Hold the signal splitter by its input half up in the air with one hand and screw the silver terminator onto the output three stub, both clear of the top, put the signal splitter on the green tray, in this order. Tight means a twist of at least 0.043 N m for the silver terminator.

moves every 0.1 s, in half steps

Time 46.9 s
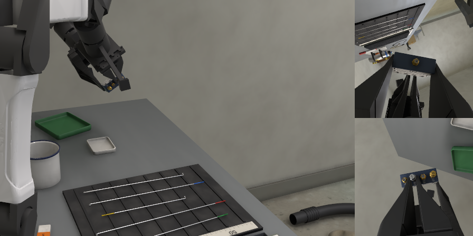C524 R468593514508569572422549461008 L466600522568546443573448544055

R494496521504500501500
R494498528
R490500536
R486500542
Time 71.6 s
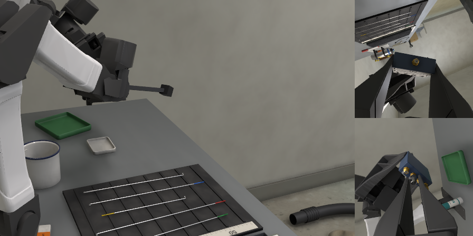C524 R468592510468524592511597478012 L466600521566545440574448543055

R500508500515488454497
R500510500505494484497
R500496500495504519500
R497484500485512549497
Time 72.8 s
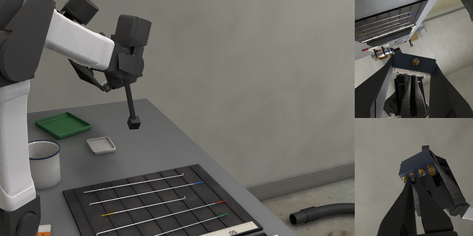C524 R468592510467524591408515463008 L466600521566545440574448543055

R506504499458530614500
R506504499460530615500
R504502501460530615500
R504500501461530614500
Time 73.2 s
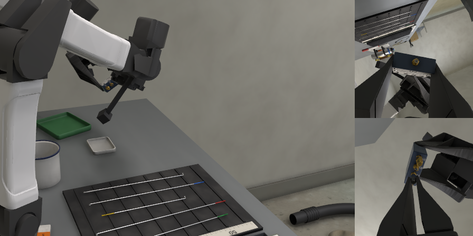C524 R468592510468523592420442487008 L466600521566545440574448543055

R503506500460528615500
R501512496460528615500
R500512497458528617500
R500512497458528617500
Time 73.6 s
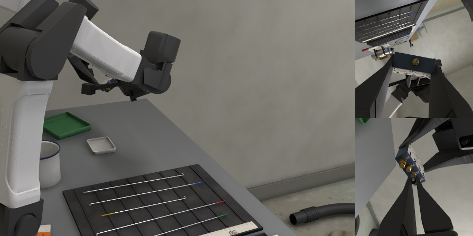C524 R469592510468524592481404518008 L466600521566545440574448543055

R498512496460528615500
R498510496460526611500
R495502496467522596500
R491496498474518576509
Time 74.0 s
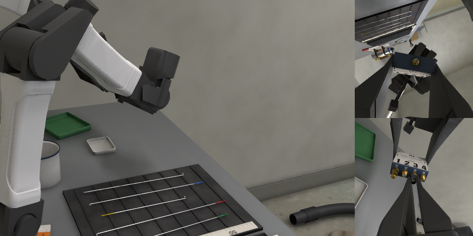C524 R468592510468524592546420537009 L466600521566545440574448543055

R494494498485512546500
R495492496494506521500
hold
R494488498
hold
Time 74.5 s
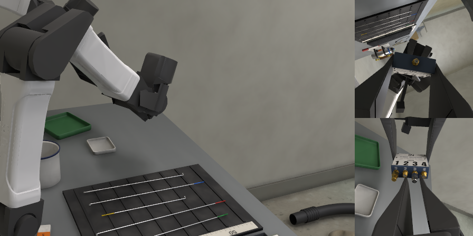C524 R468593510468524592559430539017 L466600521566545440574448543055

hold
hold
R497484498512494474500
R500480497521486446500
R500476497532478416500
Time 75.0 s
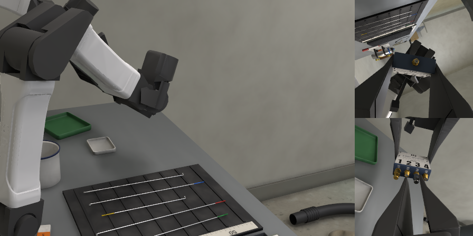C524 R468593509468524592541417537017 L466600521566545440574448543055

R500476497538474398500
R498480499540472389500
R497482500539472386500
R502482501540472385500
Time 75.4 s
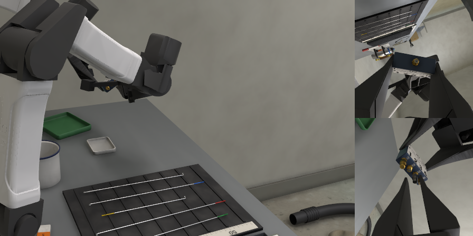C524 R468592509468525592471406515017 L466600521566545440574448543055

R497484500542470383500
R496490499540470385500
R494496498538470385500
R495494496538470385500
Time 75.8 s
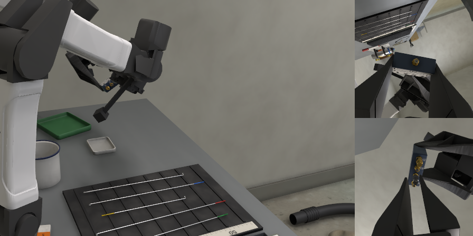C524 R468592509468525592414451484017 L466600521566545440574448543055

R495496496538470385500
R497496498539472386500
R498496499539472386500
R498494499540470385500
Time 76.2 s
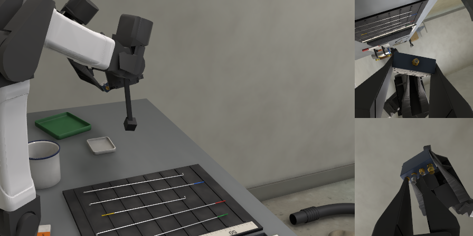C524 R468592509469525592411526463017 L466600521566545440574448543055

R498492499540470385500
R497490500540470385500
R497492500540472385500
R496502502539470386500
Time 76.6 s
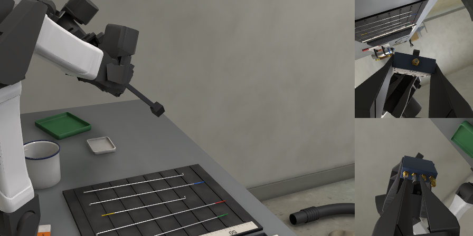C524 R468592510469525592462585464017 L466600521566545440574448543055

R496512502536470391497
R499508502531474403500
R502504501526480424497
R502508501515486454500
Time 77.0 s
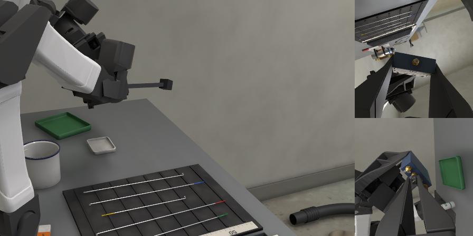C524 R468592510469525592520596481011 L466600521566545440574448543055

R500510500505494484497
R500496500495504519500
R497484500486514547497
R498482499476522577500
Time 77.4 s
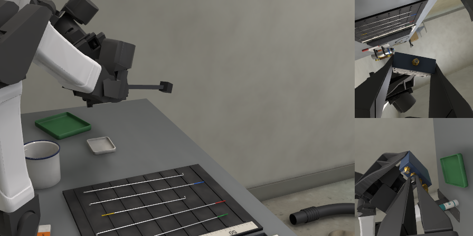C524 R467592510468524592504597476008 L466600521566545440574448543055

R500484500467528598500
R503492500463530610500
R503500500461530614500
R503502500461530614500
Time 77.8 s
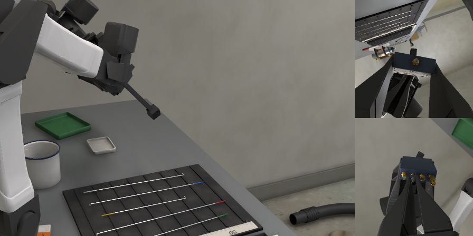C524 R468592510469524592437567461008 L466600520566544439574448543055

R504502501461530616500
R504502501460530615500
R503502500460530615500
R503502500460530615500
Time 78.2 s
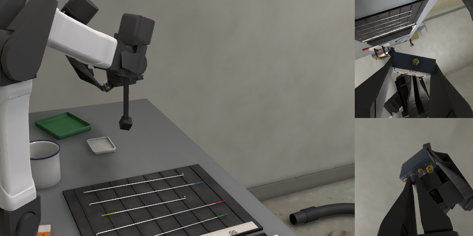C524 R468592510468524592405496468008 L466600520566544439574448543055

R506502499460532615500
R504500501461530614500
R506498502462530612500
R504504498462530615500
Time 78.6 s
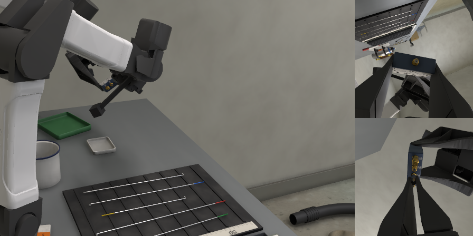C524 R468592510469524592431428496008 L466600520566544439574448543055

R502510497461530616500
R501512496461530616500
R501510496460528615500
R500510497460528615500
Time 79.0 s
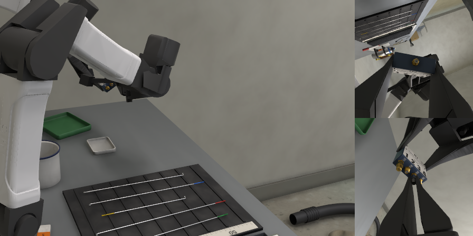C524 R468592510469525592499403525008 L466600520566544439574448543055

R500508497462528612500
R495500496469524597500
R494494498477518576510
R495492496488512546500
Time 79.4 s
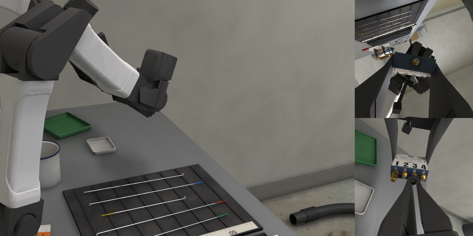C524 R468592510469525592555426539017 L466600521566544440574448543055

hold
hold
hold
hold
R500494500509494474500
